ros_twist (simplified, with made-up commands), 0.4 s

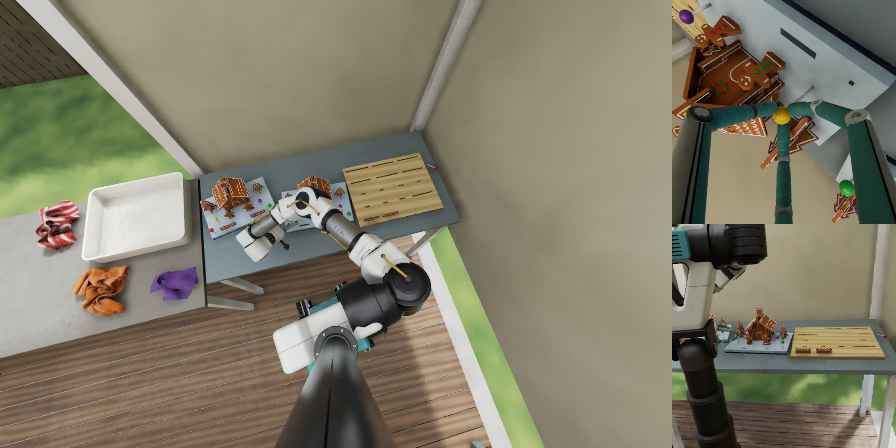R 553 -27 61, 55 -65 -53, 53 76 -38, 15, tips 0 -15 199, 9 6 199, -14 7 199. Base. Camera 28 -24 1186, 33 -14 -93, -40 -92 0

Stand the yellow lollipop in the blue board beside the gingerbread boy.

twist: {linear: {x: 0.003, y: -0.002, z: -0.009}, angular: {x: 0.01, y: 0.09, z: 0.00}}
gripper: {position: 0.000}
thumb: {thumb_x: 0.000, thumb_y: 0.000, thumb_z: 0.000}
index: {index_x: 0.000, index_y: 0.000, index_z: 0.000}
middle: {middle_x: 0.000, middle_y: 0.000, middle_z: 0.000}
cmd_vel: {linear: {x: 0.000, y: 0.000}, angular: {z: 0.000}}
